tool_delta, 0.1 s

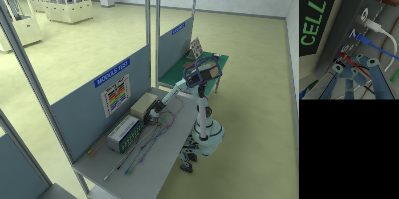R -8 1286 1356, -42 87 24, 76 48 -44, 20, tips 0 28 102, 12 5 144, -10 7 144. Base. Camera 1350, -1 61 79, 100 1 0

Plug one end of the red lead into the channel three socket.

R500491506500500500486t500500499i482493490m516492490 B500500500
